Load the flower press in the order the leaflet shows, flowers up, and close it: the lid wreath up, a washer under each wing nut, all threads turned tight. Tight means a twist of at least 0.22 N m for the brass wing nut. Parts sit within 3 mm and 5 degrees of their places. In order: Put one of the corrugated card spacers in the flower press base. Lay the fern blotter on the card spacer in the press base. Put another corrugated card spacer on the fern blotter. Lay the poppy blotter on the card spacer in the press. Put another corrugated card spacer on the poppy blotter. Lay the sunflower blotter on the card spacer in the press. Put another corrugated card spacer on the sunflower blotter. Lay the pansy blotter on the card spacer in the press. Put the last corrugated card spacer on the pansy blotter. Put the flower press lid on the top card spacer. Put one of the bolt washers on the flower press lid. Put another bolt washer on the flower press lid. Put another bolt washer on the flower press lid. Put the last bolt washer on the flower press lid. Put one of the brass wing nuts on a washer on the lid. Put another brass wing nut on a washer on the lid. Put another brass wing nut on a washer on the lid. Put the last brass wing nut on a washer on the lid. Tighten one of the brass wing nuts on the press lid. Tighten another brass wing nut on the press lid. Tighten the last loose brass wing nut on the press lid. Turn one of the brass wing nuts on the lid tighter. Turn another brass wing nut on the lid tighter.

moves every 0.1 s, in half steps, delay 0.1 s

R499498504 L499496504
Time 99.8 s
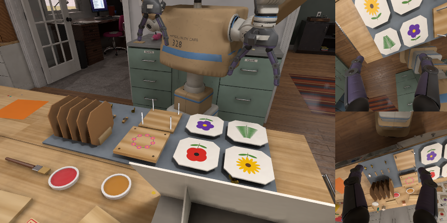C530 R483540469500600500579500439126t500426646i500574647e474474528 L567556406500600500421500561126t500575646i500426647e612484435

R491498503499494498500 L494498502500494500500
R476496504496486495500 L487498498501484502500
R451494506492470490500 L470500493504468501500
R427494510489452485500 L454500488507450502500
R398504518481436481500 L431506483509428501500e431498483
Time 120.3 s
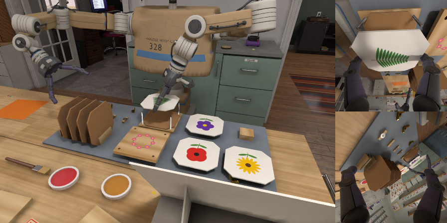C530 R399583442568570478567452557126t500414639i500585640e373522513 L492593434463592512469500405126t500576645i500423645e572515427

R478530410440440522500e571524391
R491536417445448519500e569558405
R510542431460462512500e558576428
R523542448473476507500e548574448
R523532469484490503500e535558471
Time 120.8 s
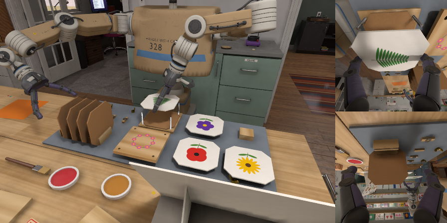C530 R396592421569569479533495594126t500414639i500585640e389530488 L492593434463592512469500405126t500576645i500423645e572515427

R520518485492498501500
R513508496
hold
Li500507502
hold
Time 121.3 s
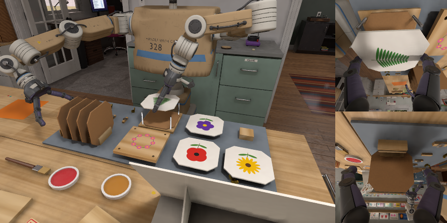C530 R398596417570568478531500595126t500414639i500585640e394537484 L493593434463592512469500405126t500576645i500423645e572515427

hold
hold
hold
L505498503
hold
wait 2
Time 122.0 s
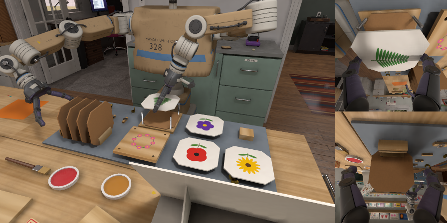C530 R398596417570568477531500595126t500414639i500585640e394537484 L493593434463592512469500405126t500576645i500422644e573515427

R514502504 L503508501501500502500
R522508501 L504520501501500504500
R533516497 L504532501502500506500
R543522496 L504542501
R545524495 L503546501
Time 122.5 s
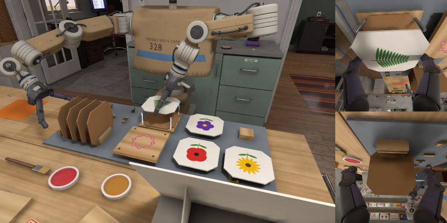C530 R401598416570568477531500595126t500414639i500585640e394537484 L493596434461591512469500405126t500576645i500422644e574518426

R542522494t500505504i500495504 L503548501
R530516496t500511507i500489507 L503544501
R519508500500500500500t500512506i500488506 L503540501t500496502i500505502
R511502502t500507503i500498501 L501526502t500499501i500502501
Rt500501500i500494502 L501512502t500501500i500499499
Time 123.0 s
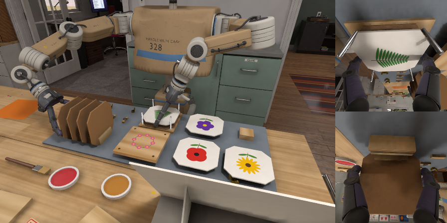C530 R410604414570568477531500595126t500421644i500579644e395538483 L493609434460591513469500405126t500576645i500422644e573527425

Rt500503501i500491504 Lt500503499i500497498
Ri500490504 Lt500505497i500495496
R504496505t500505502i500490504 Lt500511493i500490494
Rt500506503i500490504 L503492501t500508495i500495497
R504494505 L503474501t500504497
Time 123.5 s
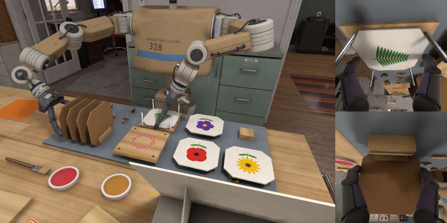C530 R410604414570568478531500595126t500423644i500577645e395538483 L493612434460591513469500405126t500582642i500417641e573528425

R504490505 L503454501
R504474505 L506436494e506454506
R503458503 L513426483t500499501e515450508
R501456504 L527436461501500502500
R502464506 L538454438
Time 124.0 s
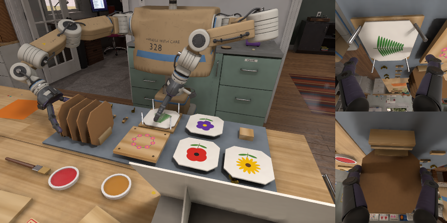C530 R410600414570568477531500595126t500423645i500576646e394535484 L494599432460591512470500405126t500586639i500415639e575520426

R506470511502500499500 L552478417503502501500
R506466517504502499500 L560490404501502504500
R508458535508508499500 L565496398501500504500
R510448554513512500500 L567498397
R516450566522520497500 L563498400499500503500
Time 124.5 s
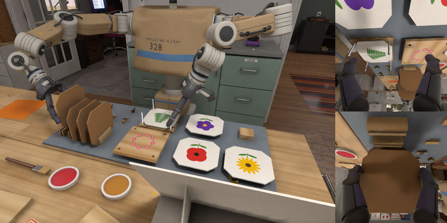C530 R411591417569569477534497594126t500423645i500576646e388527489 L508593410458589514469500405126t500586640i500415639e585517427

R524456570533530491500 L561500401499500503500
R536466564544542487500 L557512407501498502500
R547474558552552485500 L553522414
R557480550559560480500t500507503i500492503 L544532430498500501500
R560484547564564476500 L531534449
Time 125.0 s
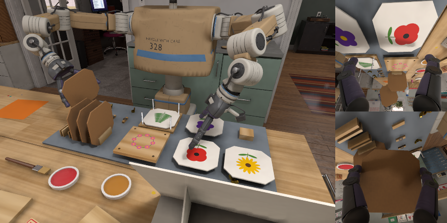C530 R418581433567571477560467573126t500423645i500576646e375524507 L524596384455588516469501405126t500586640i500415639e578520426

R564484546566566476500 L521528468
R565484543566566478500 L511516484
R564486540564566478500 L505506496
R565488537564566476500
R570494525564566476500
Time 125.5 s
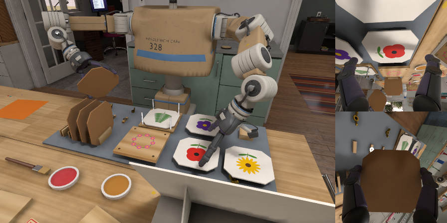C530 R434578444566571477573432498126t500423645i500576645e371530514 L529602375455588515468501405126t500586640i500415639e569527425

R575500510564566478500
R582508498564566478500e521514451
R587514488563568481500e531514441
R589518482565570480500e538516432 L502498506
R588518481561568481500
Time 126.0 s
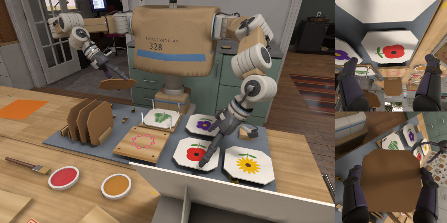C530 R454579446566572479535445424126t500423645i500576645e375534506 L528602375455588515469500405126t500586640i500415639e569527425

R586522479558564485500
R584528480553558488500
R576536483542548494500
R564538485531538498500
R545532489520524502500
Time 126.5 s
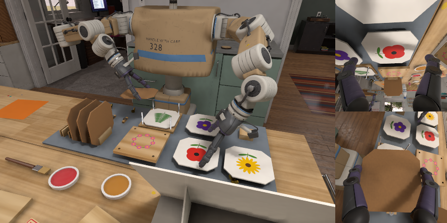C530 R474586441564574480485487402126t500423645i500576645e390539488 L529602375455588515469500405126t500586640i500415639e569527425

R527522493511514502500
R512510498
hold
hold
hold
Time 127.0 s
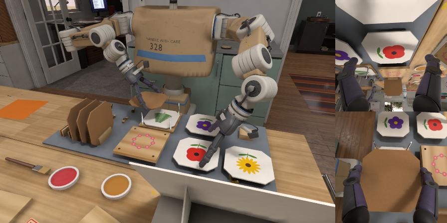C530 R483593438560578481470500405126t500423645i500576645e397541482 L529602375455588515469500405126t500586640i500415639e569527425

hold
hold
L498498507
R499498503500502500500
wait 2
R512500498 L494506508
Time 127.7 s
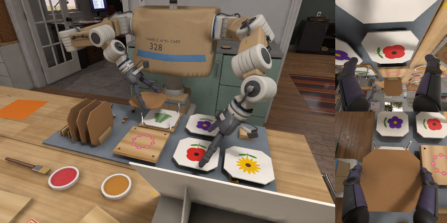C530 R483593438560578480469500405126t500423645i500576645e397541482 L528602376455588515469500405126t500586640i500415639e569527425

R527502493 L489516512
R544506485501498502500 L484528514
R555510481 L482536515500498500500t500493504i500505503
R550508485501500502500e548494473 L483530512t500487506i500511507
R535506490 L487520511i500511507
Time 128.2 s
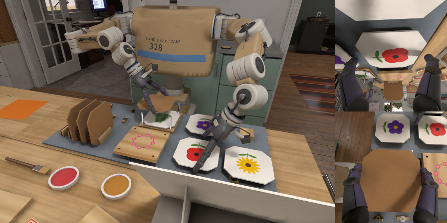C530 R493595435559579482470500405126t500423645i500576645e405542477 L525609377455588515469501405126t500582642i500417641e569530425

R518510496 L492508507t500491503i500511505
R504522501 Lt500504498i500502500
R499538503 Lt500501500i500507502
R499548503500500500500
R499548503 Lt500494503i500507503
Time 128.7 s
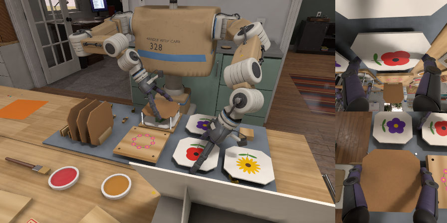C530 R496602433559579482470500405126t500423645i500576645e410544475 L524612378455588515469501405126t500578644i500423644e568532425

R499542503t500505501i500494502 Lt500493503
R497530505t500502501i500498501
R499514503t500499499i500501499 L500496506i500507503
R499504503t500496498i500503498 L500488506
Rt500495497i500505497 L499476509
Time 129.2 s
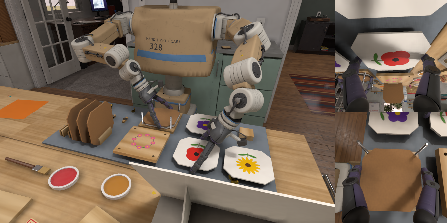C530 R496610433559579482470501405126t500423645i500578645e410550477 L524611378455588515469500405126t500577644i500423644e568532425

R499496503t500491494i500509494 L493460517
R499490503t500494496i500506496 L487448530
R499474503 L479442543
R497456505 L472442556
R491436505497498499500 L469448565
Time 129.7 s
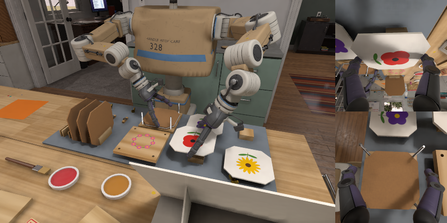C530 R496609433559579482470500405126t500414639i500585640e410549476 L521602382455588514470500405126t500576645i500423644e575524425

R482422508493492498500e477452501 L465456571500500500500e532474508
R461420515487484498500 L460472575
R438426523480478496500 L456484582
R415442529472470497500 L457492584
R398452530461460498500 L454496588
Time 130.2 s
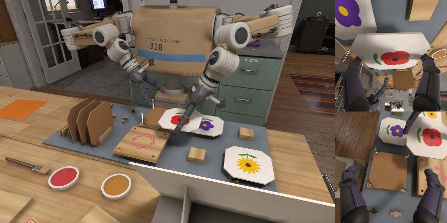C530 R486589437562575479481489402126t500414639i500585640e400540480 L510593403455589513470499405126t500576645i500423644e585518427

R391464528454452503500 L456498587
R386474524448444509500 L454498589
R386484520444438517500 L456498587
R383492516439434521500e453474567 L458500582
R383494516437432521500e460472564 L466500568
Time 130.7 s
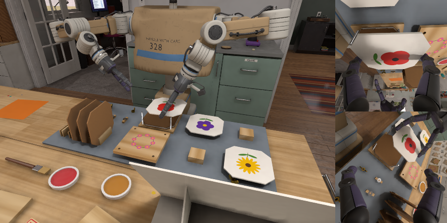C530 R457582443567571478529448420126t500414639i500585640e379536501 L498593425456589513470499405126t500576645i500423644e583520426

R379494518436430522500 L474498553e472494499
R383494516437432521500 L486498532e481494500
R384494514437434521500 L493498517
R388496506436432524500
R398500497436432524500
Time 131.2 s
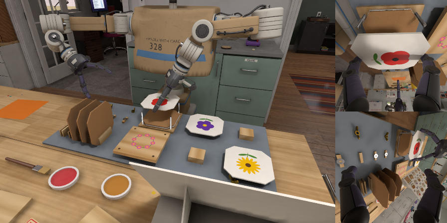C530 R425581446568570478570429492126t500414639i500585640e370530517 L493593435455588514470500405126t500576645i500423644e578519426

R417506473436432524500 L504498501500502500500
R435512450436432524500
R452518428434432524500
R464524413434432524500 L503496501
R479532412438438523500
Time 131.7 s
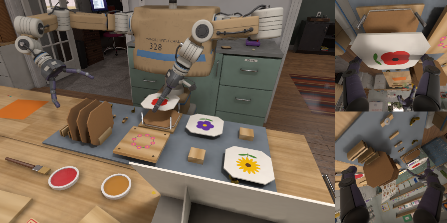C530 R406584434568570479560463571126t500414639i500585640e375524507 L493593435456589514469500405126t500576645i500423644e578519426

R493536418447450518500
R511540433460464512500
R523540450473478507500
R523530469486490503500
R518520483494496500500
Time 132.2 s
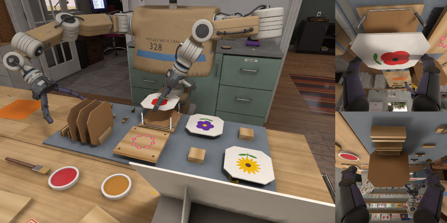C530 R407594416569569478531498595126t500414639i500585640e392530486 L493593435456588514469500405126t500576645i500423644e578519426

R513510494
R506502500498502501500
hold
hold
hold
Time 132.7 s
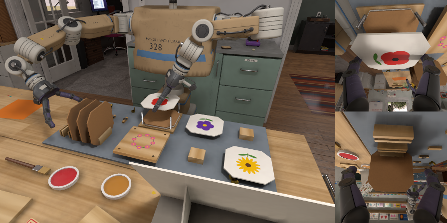C530 R408596414570568477531500595126t500414639i500585640e394533484 L493593435456588514469500405126t500576645i500423644e578519426

hold
R506496504 L503498501
R508496506 L502498499
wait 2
R506498504 L503498501
R513502502 L504508501501498504500
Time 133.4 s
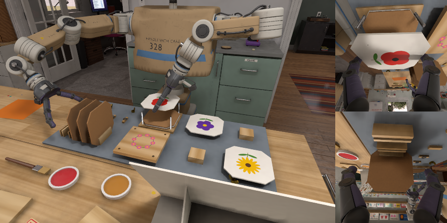C530 R409596414569568477531500595126t500414639i500585640e394532484 L493593435456588514469500405126t500576645i500423644e578519426

R521510499 L506520500502496506500
R534520495 L506534498502496506500
R542528492 L504542499501498504500
R542528492 L503548501
R538522493t500508505i500494504 L503546501
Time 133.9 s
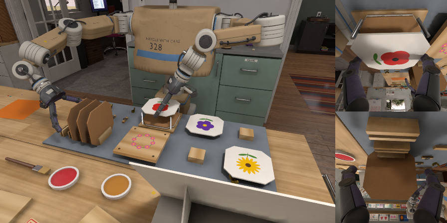C530 R415601413570568477531500595126t500414639i500585640e395535483 L493600434452587515471500404126t500576645i500423644e580525425

R527514497t500514507i500488507 L501540504
R515506499t500513506 L501534504i500505502
R505500503t500505502i500499500 L501520502t500498501i500502501
Rt500499499i500496501 L501508502t500501500i500499500
Rt500500501i500492503 Lt500503498i500497498
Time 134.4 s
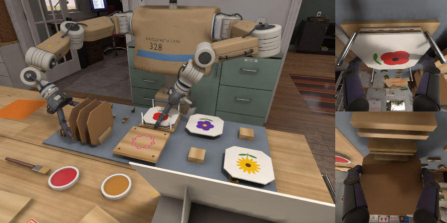C530 R420604411569568477531500595126t500424645i500579644e397537482 L493610434452587515471500404126t500576645i500422644e579532425

Rt500501500 L503496501t500505497i500495497
Rt500504502i500491504 L503492501t500511493i500491494
Rt500506502 L501486502t500508496i500495497
R503492503t500506503 L501468502t500504498
R501484504 L502448499
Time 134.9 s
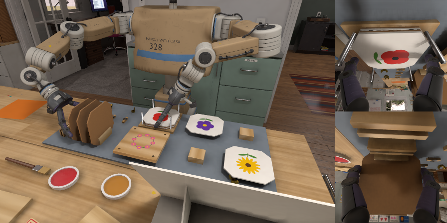C530 R420604411570568477531500595126t500423644i500577644e397537482 L493609434452587515471500404126t500586639i500415640e580532425

R502468506 L509436489
R502454506 L519434475t500499500
R502458506 L534446451
R502468506 L546466431e530476509
R504470513504502499500 L558484415499502498500e526482508
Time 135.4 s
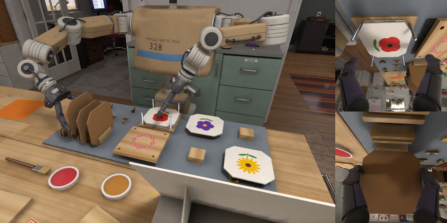C530 R420597411569568477531501595126t500424645i500577644e395532483 L497595428452587514471500404126t500586639i500415640e584523426

R507462527506504500500 L562494407e517486507
R507456546512510498500 L562496403499502498500e505492503
R509446563516516499500 L563494405
R510450573526524495500 L565496404499500496500
R512460574537534490500 L563500405
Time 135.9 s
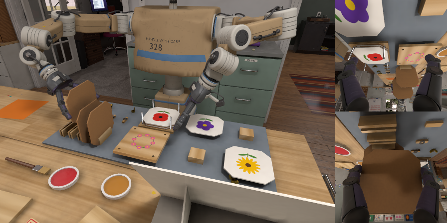C530 R421587419568570477538493592126t500424645i500577645e385526493 L513593404453587516469501405126t500585639i500415640e589520428

R514472567549546483500e466500549 L558508409497500497500
R517478564559558480500 L557516413497500497500
R520482559563562479500 L549528426
R519484557564566478500 L540534438
R519484557566566478500 L526532459
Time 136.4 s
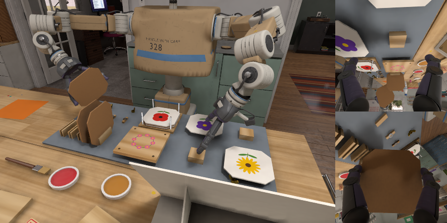C530 R424580436567571477569453555126t500424645i500577645e374527509 L528597380454588515469501405126t500585639i500415640e576521425

R519486555566566478500 L516522478
R520488552564566476500 L508514493
R520490546564566476500
R522496535564566478500
R527504523567566479500e502510499 L501498504
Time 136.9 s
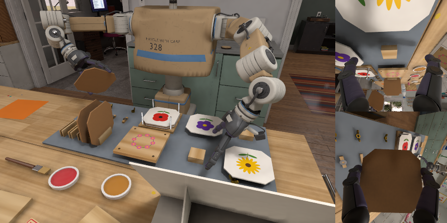C530 R428577449567571478566430474126t500424645i500577645e369531519 L532602373455588515469500405126t500585639i500415640e568529425

R529512509565568480500e504508492
R530516502563568481500
R530518500561566481500
R531520498561566481500
R539526495556562485500
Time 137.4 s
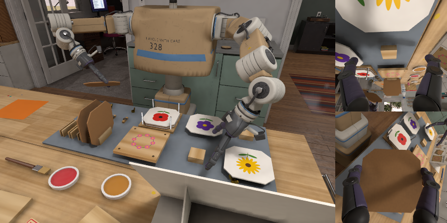C530 R435581452566572479517458411126t500424645i500577645e370534518 L532602373455588515469500405126t500585639i500415640e568529425

R546534493550554492500
R547536490537540496500
R545534489525528500500
R533524493513518502500
R520514495507510502500
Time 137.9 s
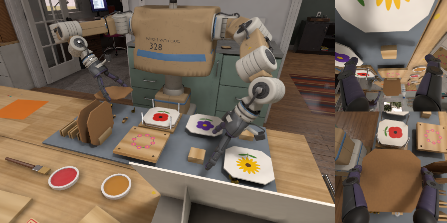C530 R446590449562576481474497404126t500424645i500577645e374539509 L532602373455588515469500405126t500585639i500415640e568529425

R508506499
hold
hold
hold
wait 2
R498498501 L501496508
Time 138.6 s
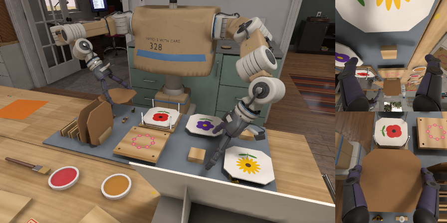C530 R449593448561577481469500405126t500424645i500577645e375541507 L532602373455588515469500405126t500585639i500415640e568529425

L501496510
hold
hold
hold
B498503500
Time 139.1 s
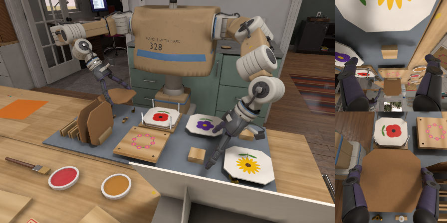C530 R449593448561577481469500405126t500424645i500577645e375541507 L532602374455588515469500405126t500585639i500415640e569528425

B494513500
B488527500
B483539500
R509494501501500502500 B479547500
B477550500
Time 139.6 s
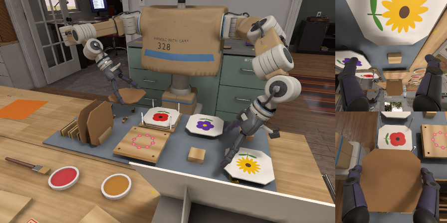C530 R462593449561577481470500405126t500424645i500577645e387541507 L546602375455588515469500405126t500585639i500415640e580528426

B478549500
B480544500
B485533501
B490522501
B498509500
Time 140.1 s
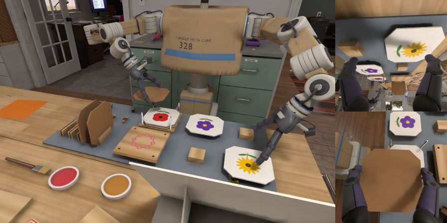C530 R487593452560578481470500405126t500424645i500577645e412540510 L571602378455588515470500405126t500585639i500415640e605528429

B508501500
B518499500
B526500500
B528500500
B527499500
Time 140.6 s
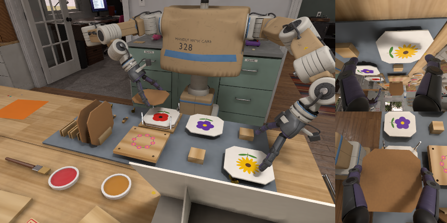C530 R485593444560577481469500405126t500424645i500577645e413541504 L569602370455588515470500405126t500585639i500415640e605529423

B520499500
hold
hold
hold
hold
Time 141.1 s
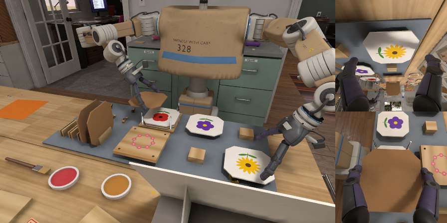C530 R483592438560577481469500405126t500424645i500577645e410540497 L567602364455588514469500405126t500585639i500415640e604528415

hold
hold
hold
hold
R514500497 L496506508
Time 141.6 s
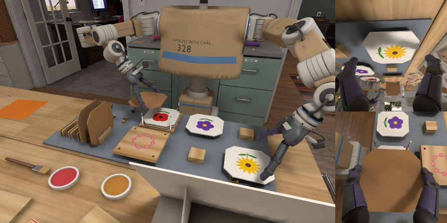C530 R483593438560577481470500405126t500424645i500577645e410540496 L567602364455588515470500405126t500585639i500415640e603528415

R529504492501500502500 L490516508
R547510488501500504500 L482528510
R558512485501500504500 L479536511t500495504i500506504
R552510486 L482532510t500489507i500512507
R539506491501500502500 L486520509t500488506i500513506
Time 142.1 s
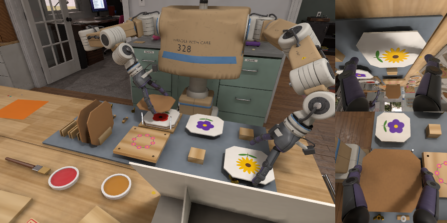C530 R491595435559579482470501405126t500424645i500577645e415542489 L563608365455588515469500405126t500585640i500416640e601532415

R520512497 L492508509t500496501i500503501
R506522500 Lt500498500i500506502
R499536503 Lt500496501i500508503
R499548503
R501546502 Lt500495502i500508503
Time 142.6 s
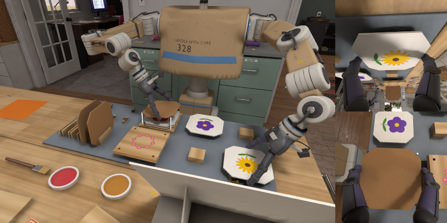C530 R496602434558579482470501405126t500424645i500577644e418546485 L561611366455588515470500405126t500577644i500424645e600534415

R501538502t500504501i500494502 L501498504t500493504i500510505
R501522502498500501500t500501501i500498501
Rt500499499i500501499 L500496506i500511504
Rt500497498i500503498 L501490508
Rt500495497i500505497 L499478509
